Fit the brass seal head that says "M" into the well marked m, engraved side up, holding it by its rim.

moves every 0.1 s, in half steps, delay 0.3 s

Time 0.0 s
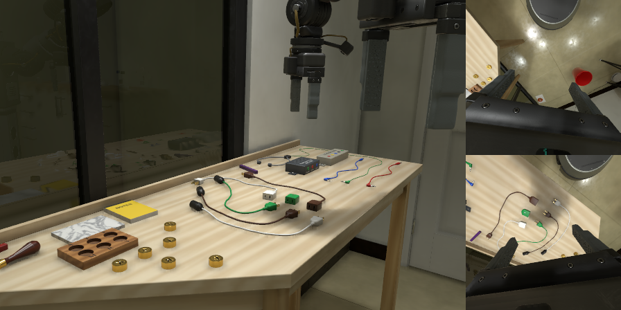C514 R538529475500600500516500401110e597447495 L540513347500600500515500401110e586432299

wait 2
R501500504498498501500
R500502511497496503500
R501506519496496506500
R502510525497494508500
R503514529495490509500
R503518533492486512500
R501524534491484515500
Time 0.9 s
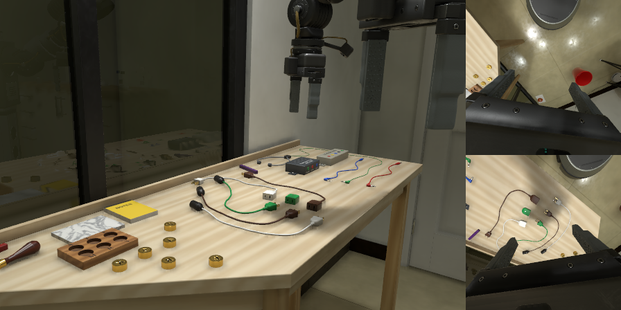C514 R538530477497600498518498402110e599449498 L540513347500600500515500401110e586432300

R499532535492480516500
R497540529492476516500
R494548522490474519500
R488556513491470521500
R481564501491464521500e514600540
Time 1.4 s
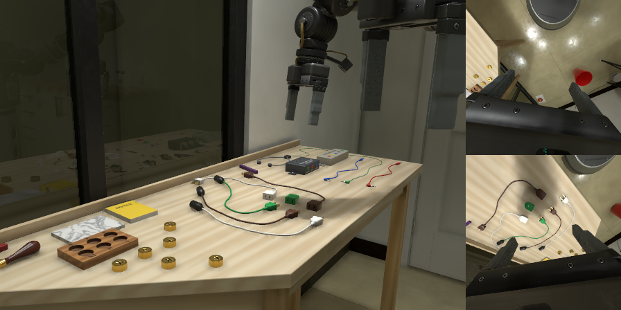C514 R539536486487599489532494405110e607460508 L540513347500600500515500401110e586432299

R473568487494460522500e498610533
R463570467495456526500e486614525
R454568450498450527500e473616518
R444564430499444529500e452614504
R435556410502440532500e439608492
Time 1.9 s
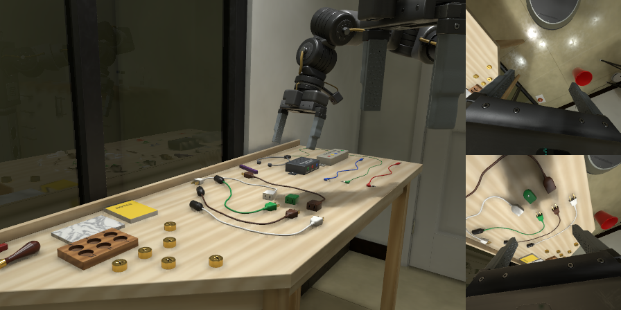C514 R534551486474594476560496420110e612483518 L540513347500600500515500401110e586433299

R429546393505438535500e425598481
R425532377511434539500e411584467
R422516365515430542500e400566456
R427502361519430542500e394546446
R435492365525430542500e394524439
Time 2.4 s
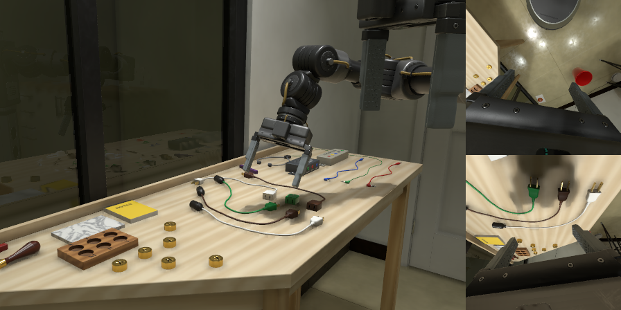C514 R519565466466586462590517459110e599511518 L540513347500600500515500401110e586432299

R445492380532430541500e402508438
R455494406539430538500e414488442
R465498430544432534500e424474445
R468496448548436533500e431460446
R469492461550440532500e441454450
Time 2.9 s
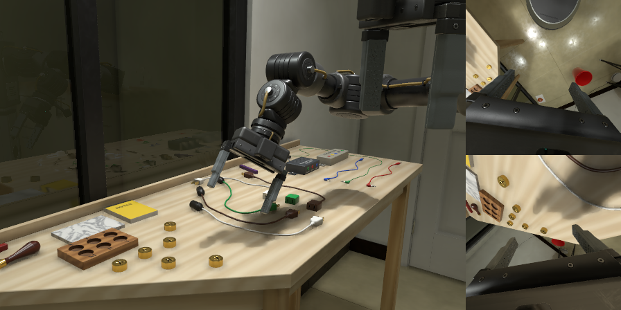C514 R502566433462582457583550524110e573521505 L540513347500600500515500401110e586432300

R468486470549442530500e449444454
R469482478550446527500e453442454
R471478486548452524500e460446454
R471474492546456522500e469450461
R473474498542462520500e474452463
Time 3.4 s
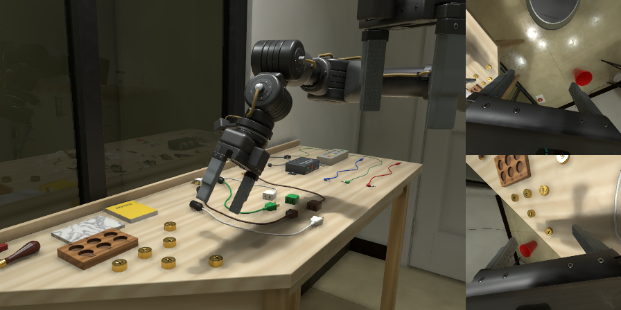C514 R493564422459587472540545580110e556511492 L540513347500600500515500401110e586432300

R477476503537468517500e481454469
R480476504532472515500e488456475
R481476506528478510500e493460481
R486482503521484509500
R491486504515490505500
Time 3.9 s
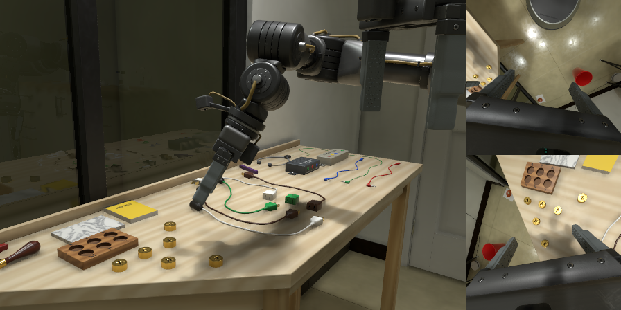C514 R487558421451586489503514599110e549499482 L540513347500600500515500401110e586432300

R496494501508494503500
hold
hold
R492508512500500500483e504492505
R483516526500500500465e509490511
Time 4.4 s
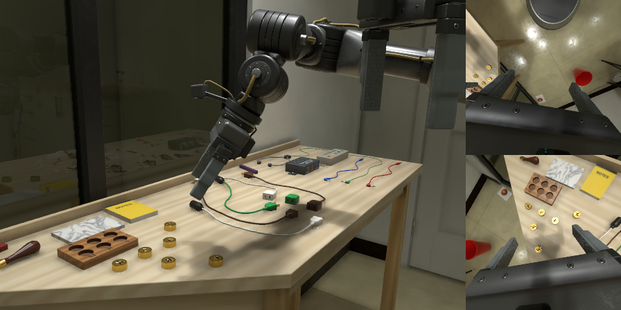C514 R484554422447585495491500600110e547493478 L540513347500600500515500401110e586433300

R470526544e512502519
R463534554500500500465
R454544568
R448550575500500500476
R448552575
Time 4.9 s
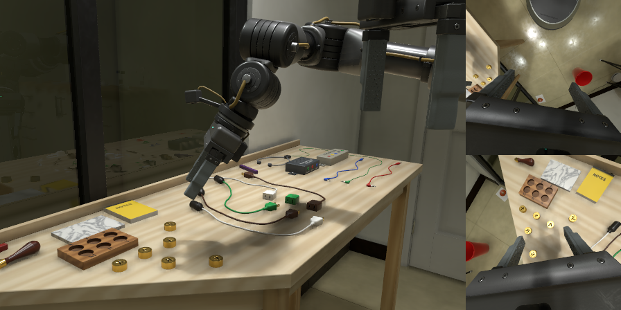C514 R480558428447585496491500600072e549492481 L540513347500600500515500401110e586432299

R452552569
R465550551
R477546535
R490538517
R496526506
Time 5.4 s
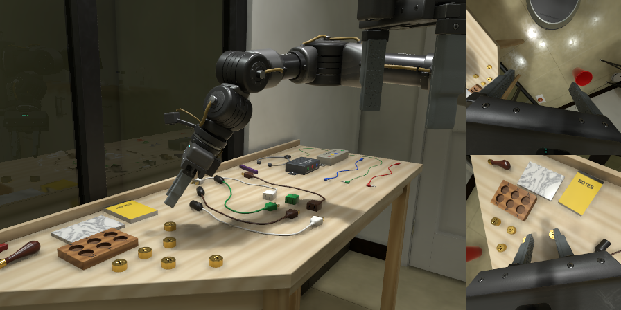C514 R468571445448585496491500600040e551500486 L540513347500600500515500401110e586432299

hold
hold
hold
R500500500
R500502500
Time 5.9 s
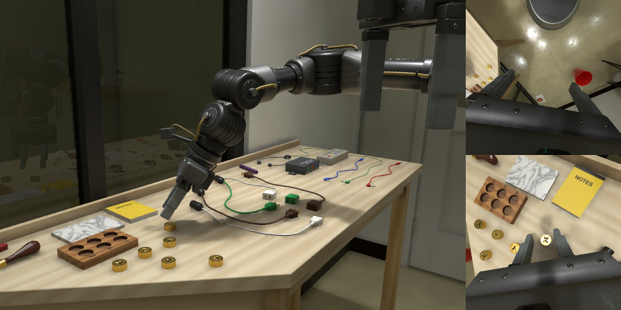C514 R466578449447585496491500600040e551505486 L540513347500600500515500401110e586432299

R503510501
R506518500
R506526500
R503526501
R500520500
R500512500
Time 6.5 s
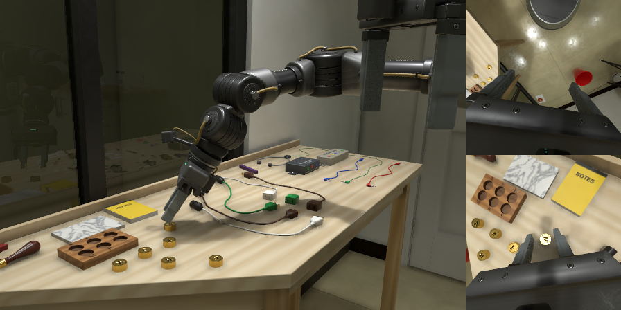C514 R466580449447585496491500600040e552506486 L540513347500600500515500401110e586432300

hold
hold
hold
R500500500500500500480
hold
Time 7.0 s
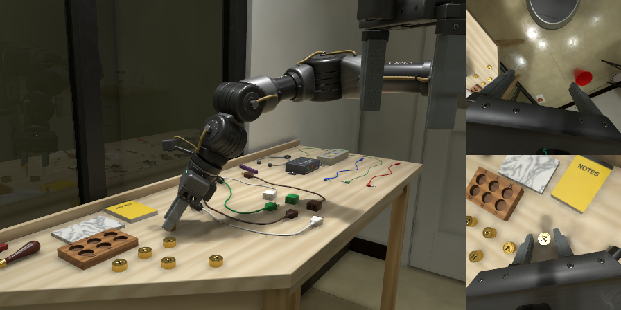C514 R466584449447585496491500600040e551508486 L540513347500600500515500401110e586432300

hold
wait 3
R501498497500500500495
hold
hold
R500500500
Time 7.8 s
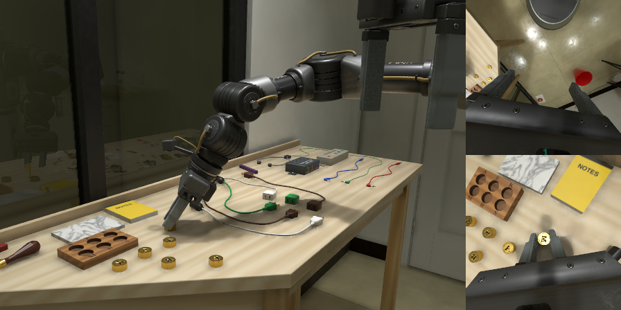C514 R466584449447585496491500600024e551508486 L540513347500600500515500401110e586432300

hold
R500498500
R500484500
R500468500
R496450495
R487440484e490464485
R463448457e469466454
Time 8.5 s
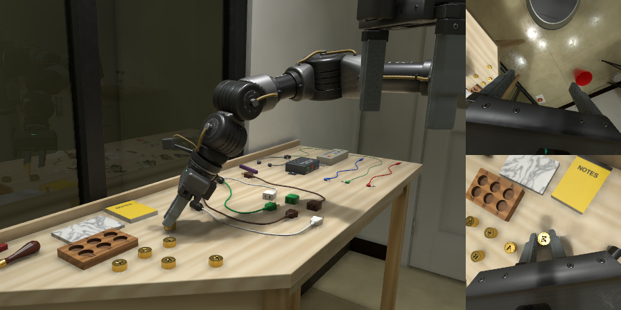C514 R466582449447585496491500600024e551508486 L540513347500600500515500401110e586432300

R443468433
R429486414
R424494412
R424500412
R425500411
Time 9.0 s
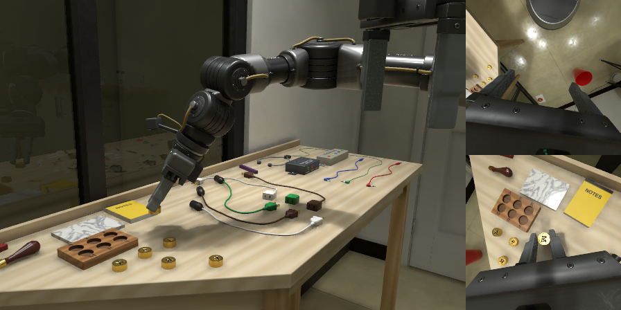C514 R458571439448585495491500600024e546502478 L540513347500600500515500401110e586432300

R430504418
R438510428
R456524451
R476536473
R490536491
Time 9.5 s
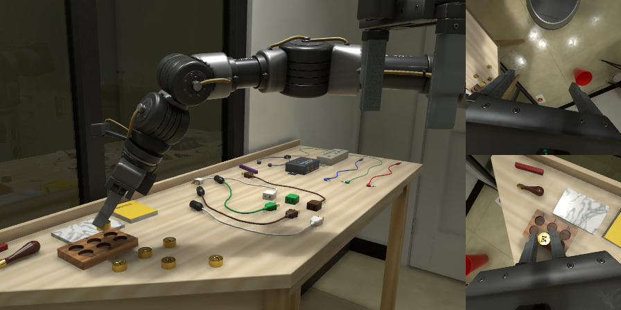C514 R440572418448585495491500600024e533503447 L540513347500600500515500401110e586432300

R497524499
hold
R500504500
hold
R500500500
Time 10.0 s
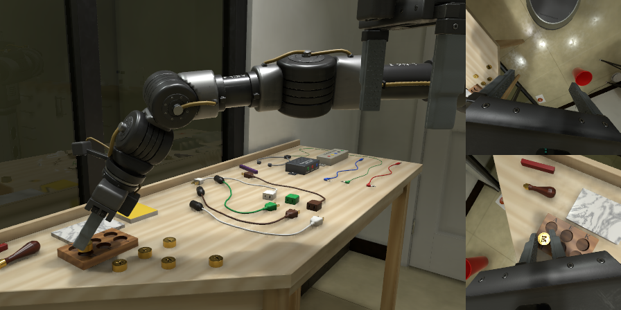C514 R435579413447585495491500600024e531509429 L540513347500600500515500401110e586432300

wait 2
R502502499
R504504499
R502508499
R500508500
R500510500
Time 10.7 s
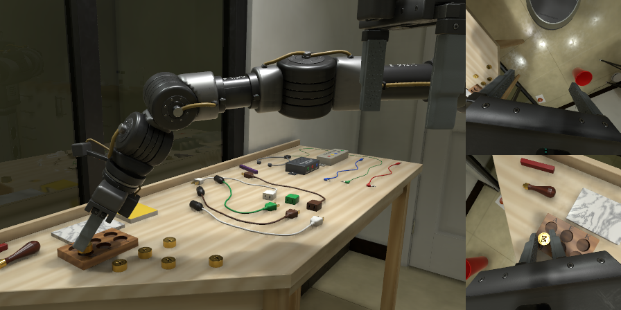C514 R435579413447585495491500600024e531510429 L540513347500600500515500401110e586432299

R500508500
R502508499
hold
R500502500
hold
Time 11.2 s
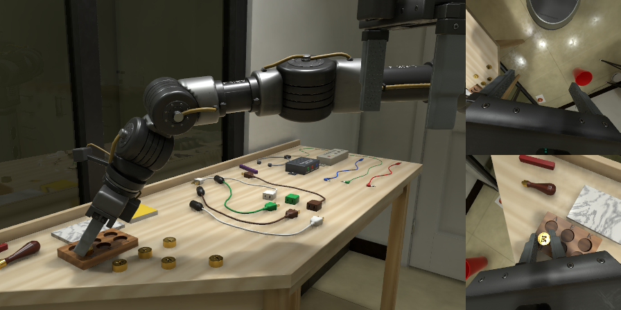C514 R435581413447585496491500600024e531511429 L540513347500600500515500401110e586432300

hold
hold
R500502500500500500514
hold
hold
hold
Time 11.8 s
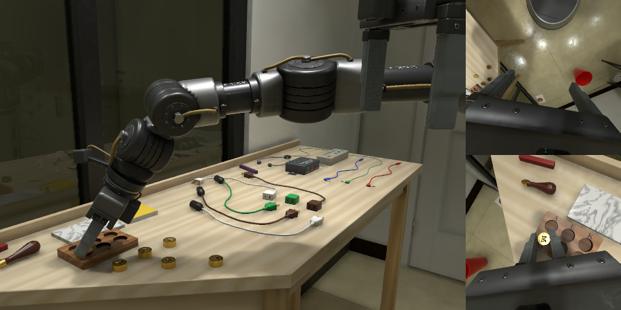C514 R435582413447585496491500600024e531512429 L540513347500600500515500401110e586432300

hold
hold
R502496499
R502486499
R500468500500500500540
R503452501500500500540
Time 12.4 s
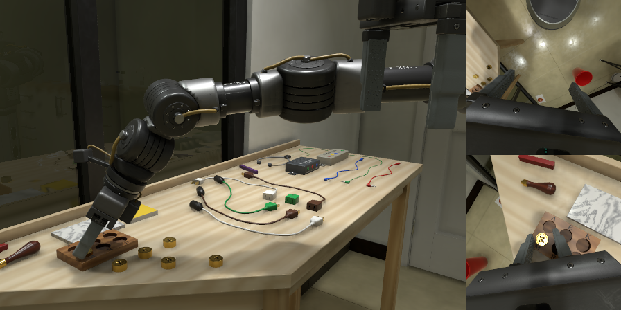C514 R435582413447585496491500600038e531512429 L540513347500600500515500401110e586432300

R509438501500500500540
R520426501500500500540
R527428502500500500540
R529438503500500500533
R525454503
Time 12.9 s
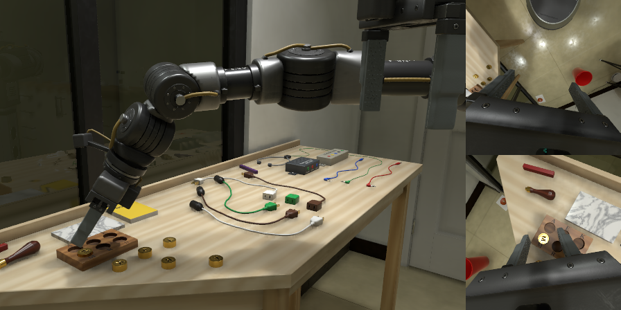C514 R436573413447585496491500600062e531506433 L540513347500600500515500401110e586432299

R520468501
R512480502
R506492500
hold
hold
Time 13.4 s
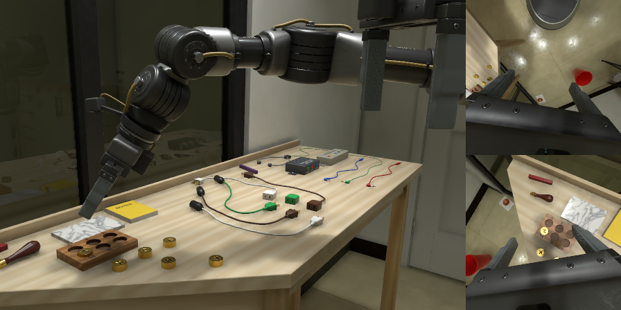C514 R442559413447585496491500600110e533496444 L540513347500600500515500401110e586432300

hold
hold
hold
hold
hold
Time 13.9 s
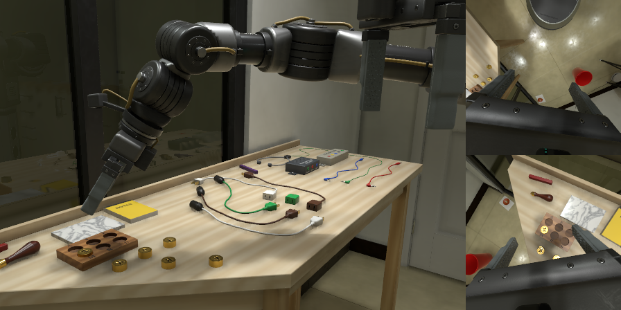C514 R443558413447585496491500600110e533495445 L540513347500600500515500401110e586432300

hold
hold
hold
hold
hold
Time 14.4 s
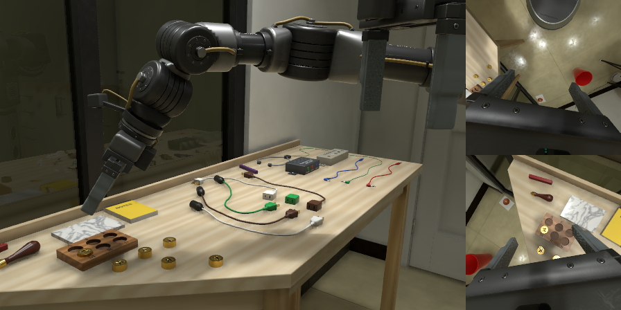C514 R443558413447585496491500600110e533495445 L540513347500600500515500401110e586432300

done
